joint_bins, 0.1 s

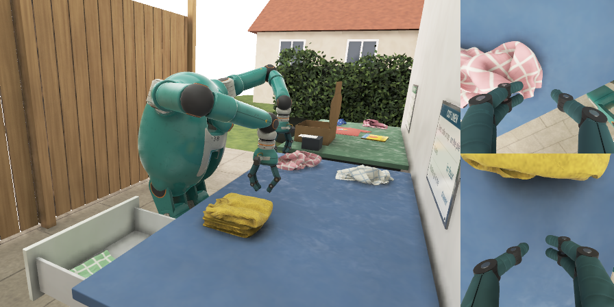R joints 90 59 -87 112 88 -74 -108, 419 -158 886, 0 0 -100, -100 0 0, 26, tips 0 -22 145, 12 21 147, -12 21 147. L joints 104 92 -110 133 -91 64 -65, 326 312 914, 1 1 -100, -56 -83 -1, 44, tips 0 31 146, 12 -30 147, -12 -30 147. Torso joints 477. Base. Camera 780 -1163 1290, -43 86 -26, 89 46 4

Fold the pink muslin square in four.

128 128 128 128 128 128 128 53 128 128 128 128 128 128 128 128 128 128 129 128 129 128 127 127 88 128 128 128 128 128 128 128 128 128 128 128 128 128
